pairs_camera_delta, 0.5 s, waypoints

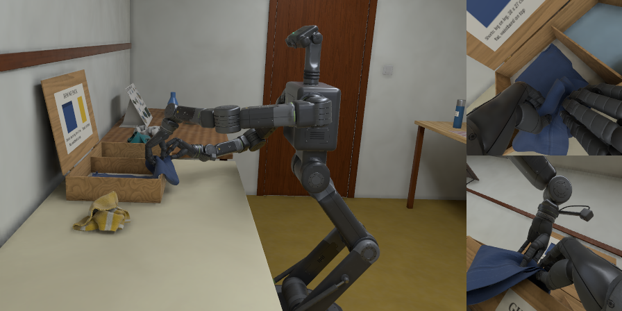R -290 -2 2014, -76 49 -43, -28 -85 -45, 0, tips 15 32 125, 21 47 125, 3 47 126, -13 47 122, -28 49 109. L -314 26 1970, 12 96 25, 99 -14 4, 8, tips 15 -36 124, 21 -58 126, 4 -60 125, -12 -61 121, -29 -59 110. Base. Camera 1447, 5 -97 -24

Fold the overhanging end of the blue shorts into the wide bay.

R: position x=+0 y=+0 z=+0 grip=+1 thumb thumb_x=+6 thumb_y=+44 thumb_z=-24 index index_x=-4 index_y=-23 index_z=-12 middle middle_x=+2 middle_y=-12 middle_z=-7 ring ring_x=+0 ring_y=+1 ring_z=+0 little little_x=+0 little_y=+1 little_z=+0 | L: grip=+32 thumb thumb_x=+0 thumb_y=+18 thumb_z=+1 index index_x=+0 index_y=-15 index_z=+0 middle middle_x=+0 middle_y=-13 middle_z=+0 ring ring_x=+0 ring_y=-11 ring_z=+0 little little_x=+2 little_y=-16 little_z=-1 | base forward=+0 left=+0 turn_left=+0.0
